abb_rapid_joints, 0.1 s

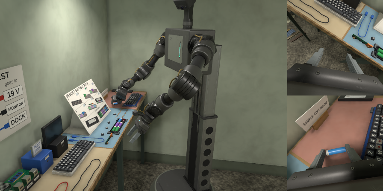R joints 20 37 -47 85 -26 -102 -36, 449 -473 26, 10 -78 -62, -99 -13 0, 64. L joints 65 47 -120 111 -1 -56 -73, 503 270 79, 64 -6 -77, -9 -100 0, 73. Torso joints 929. Base. Camera 773 1378 703, -28 -91 -31, -96 30 0
T_ROB_R: MoveAbsJ [19.7,37.0,-47.2,85.3,-25.8,-101.8,-36.0], vmax, fine, tool0;
T_ROB_R: g_MoveTo 63.8;
T_ROB_L: MoveAbsJ [64.8,47.1,-120.2,111.3,-0.9,-56.2,-73.1], vmax, fine, tool0;
T_ROB_L: g_MoveTo 72.8;
Set_torso [929.1];
Set_base [0.0,0.0,0.0];

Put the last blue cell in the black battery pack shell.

T_ROB_R: MoveAbsJ [19.1,37.5,-46.3,87.3,-26.1,-102.3,-36.7], vmax, fine, tool0;
T_ROB_R: g_MoveTo 54.8;
T_ROB_L: MoveAbsJ [64.8,47.2,-120.2,111.3,-0.8,-56.2,-73.1], vmax, fine, tool0;
